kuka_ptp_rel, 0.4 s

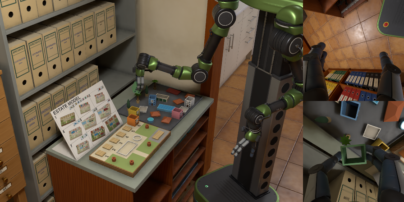R joints 32 11 98 -44 -91 -111, 447 -552 944, 3 -13 -99, 31 94 -11, 51, tips 0 -34 145, 12 34 146, -12 34 146. L joints -3 -41 125 0 -99 3, 236 215 828, 43 0 -90, -90 1 -43, 126, tips 0 75 145, 12 -74 147, -12 -74 147. Torso joints 697. Base. Camera 1456 1282 2095, -44 -73 -52, -86 52 0

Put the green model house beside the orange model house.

R: PTP_REL {A1 -1.78, A2 0.18, A3 1.36, A4 18.50, A5 -12.94, A6 36.67}
R: GRIP(36.3)
